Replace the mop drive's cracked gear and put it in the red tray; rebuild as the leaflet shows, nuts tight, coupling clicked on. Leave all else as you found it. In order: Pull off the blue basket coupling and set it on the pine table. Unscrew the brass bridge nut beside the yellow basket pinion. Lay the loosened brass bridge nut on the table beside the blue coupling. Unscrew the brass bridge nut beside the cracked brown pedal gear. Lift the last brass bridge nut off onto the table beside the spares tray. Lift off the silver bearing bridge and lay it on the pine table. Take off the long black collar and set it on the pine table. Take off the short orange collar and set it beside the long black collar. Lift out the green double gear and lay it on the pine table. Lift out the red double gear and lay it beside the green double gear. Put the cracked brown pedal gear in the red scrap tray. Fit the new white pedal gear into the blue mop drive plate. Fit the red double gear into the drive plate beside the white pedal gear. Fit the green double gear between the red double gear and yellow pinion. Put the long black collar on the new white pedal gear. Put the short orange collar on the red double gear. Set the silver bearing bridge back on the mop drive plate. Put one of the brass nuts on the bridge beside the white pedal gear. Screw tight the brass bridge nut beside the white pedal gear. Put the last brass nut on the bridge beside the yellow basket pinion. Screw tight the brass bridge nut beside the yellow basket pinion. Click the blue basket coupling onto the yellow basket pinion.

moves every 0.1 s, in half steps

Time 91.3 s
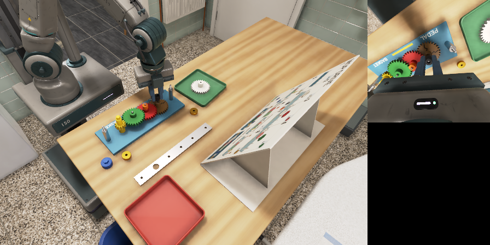C551 R479639383500600500593500536016e411537419

R503462497
R523456489
R550458477
R577488467
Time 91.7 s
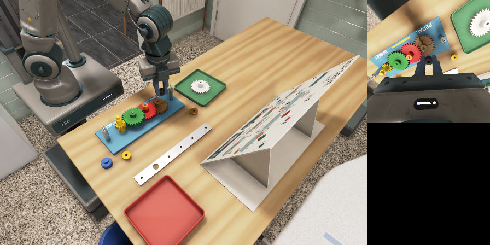C551 R485631380500600500593500536016e412537419

R594524460
R599552458
R594562460
R569566471
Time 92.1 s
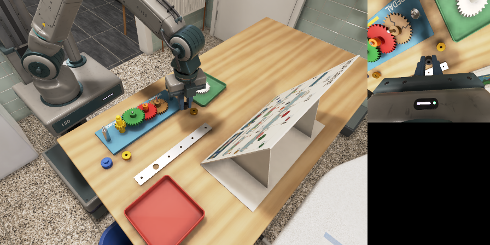C551 R502640373499600500593501536016e433549416

R542562483
R517540493e525522500
R504516495
hold
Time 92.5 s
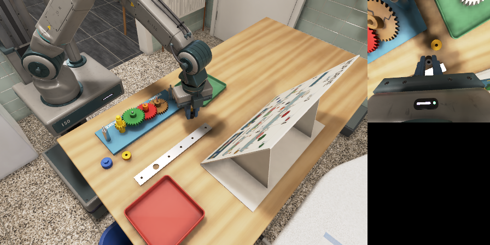C551 R508648370500600500593500536016e440555415

hold
R499514502
R499528502
R501532503
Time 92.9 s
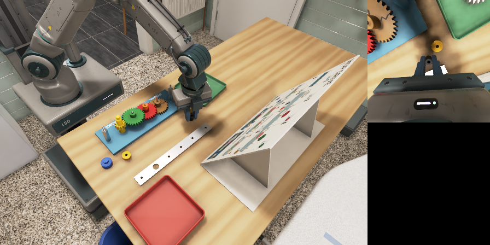C551 R508652370499600500593500536016e441555415

R502522501
R500510500
hold
hold
hold
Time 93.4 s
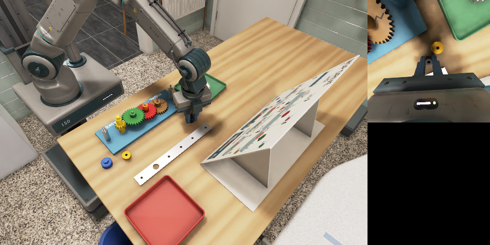C551 R508654370500600500593500536016e442556414

R500500500500500500514
hold
hold
hold
R498488499
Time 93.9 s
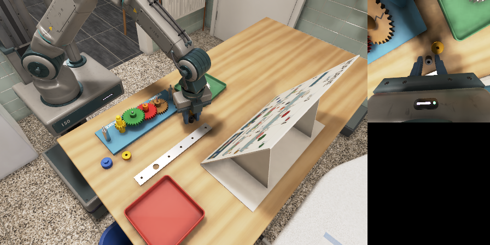C551 R508654371500600500593500536030e442556414

R494464500
R478440503
R454424505
R425430508
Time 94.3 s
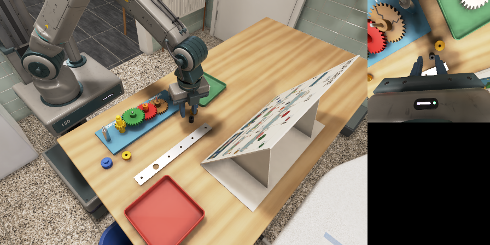C551 R503644371500600500593500536030e435551415

R402450509
R389470509
R387478510
R396482509
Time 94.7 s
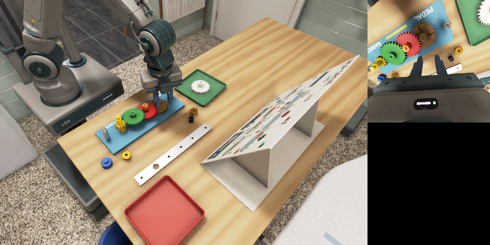C551 R482636373500600500593500536030e415539416

R412486510
R442490508
R473496504
hold
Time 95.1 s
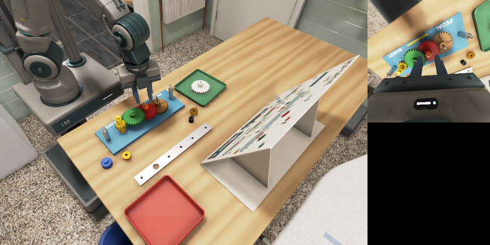C551 R470633374500600500593500536030e402534415

hold
hold
R500516500
R500534500
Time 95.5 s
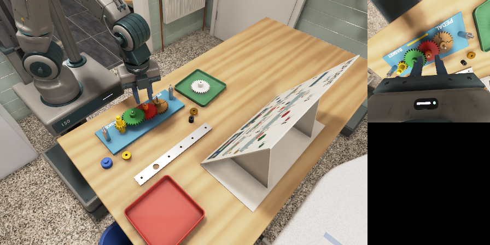C551 R470634374500600500593500536030e403534416

R500542500
R500534500e523508508
R501520498
hold
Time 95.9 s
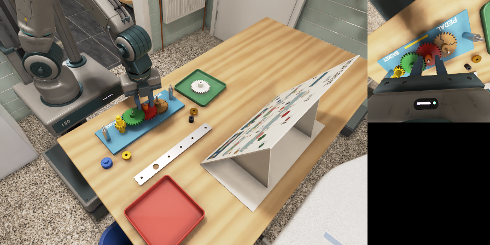C551 R470641374500600500593500536030e408536417

hold
hold
R500500500500500500470
hold
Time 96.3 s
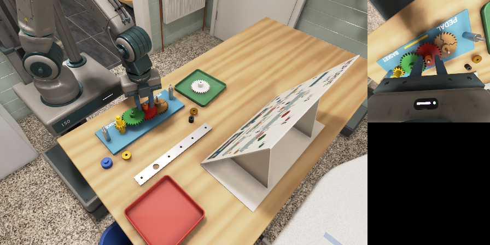C551 R470642374500600500593500536022e408536416

hold
hold
R500496500
R500488500
R500476500
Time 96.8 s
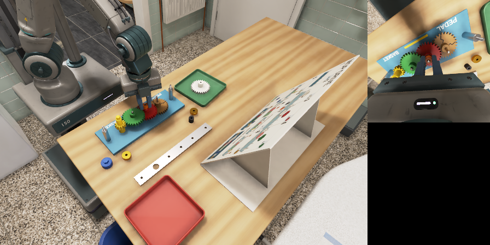C551 R470641374500600500593500536016e407536416

R500470500
R506468500
R534478501
R563494502
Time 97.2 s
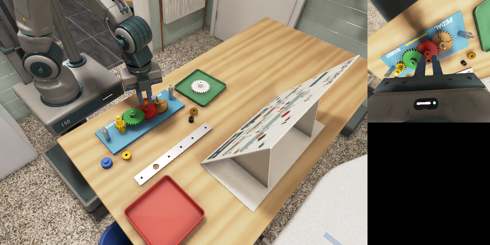C551 R472635374500600500593500536016e406535416

R586514502
R592528502
R592540502
R586546502
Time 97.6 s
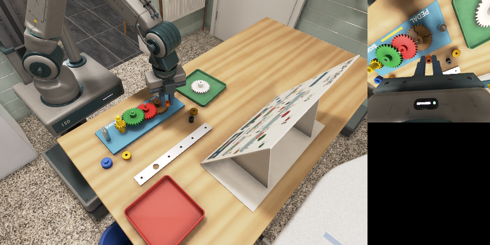C551 R490640375499600500593501536016e423543418

R563550501
R538546500
R517528500
hold
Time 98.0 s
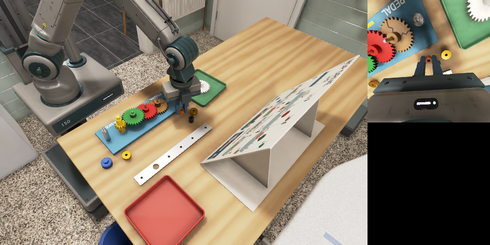C551 R499649375499600500593501536016e433549417

hold
R498500499
R498502499
R498516499
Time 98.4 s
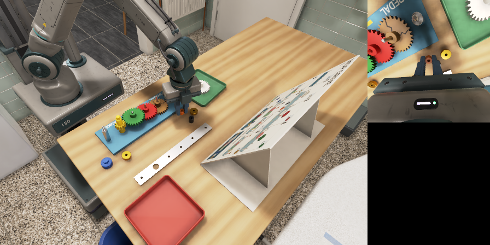C551 R499649375500600500593500536016e433549417

R500530500
R502532501
R502522501
hold
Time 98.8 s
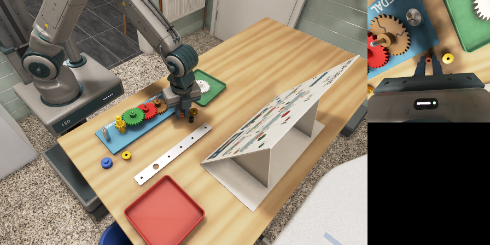C551 R500654375500600500593500536016e436551417

hold
hold
R500502500500500500516
hold
hold
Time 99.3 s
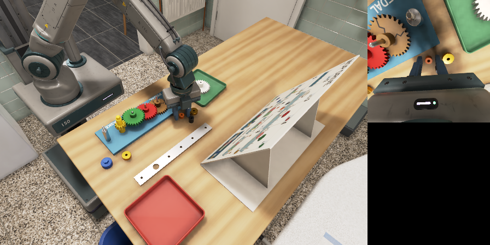C551 R500655375500600500593500536032e436551417

R498498499
R496486499
R492464497
R473444493
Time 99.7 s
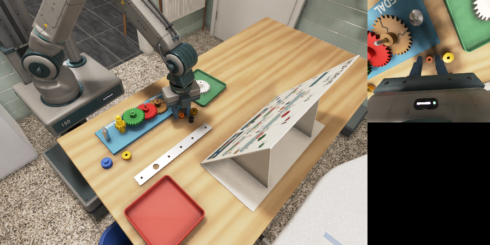C551 R499652375500600500593500536032e434550417

R443434487e439458505
R416438480
R400450476500500500500
R393462474
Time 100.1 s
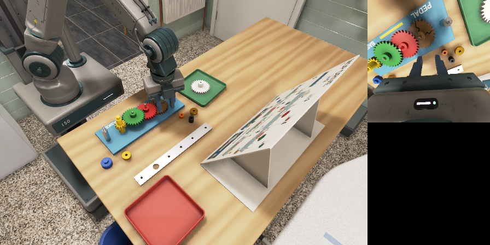C551 R484639371500600500593500536032e419541417

R389464472
R398472476
R416482480
R445494487
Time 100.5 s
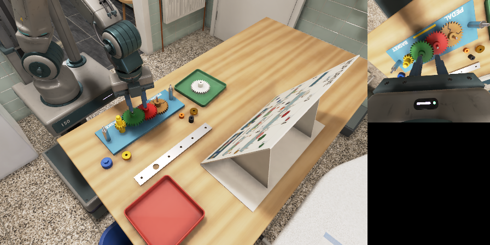C551 R464634366500600500593499536032e401534414

R474498495
hold
hold
hold
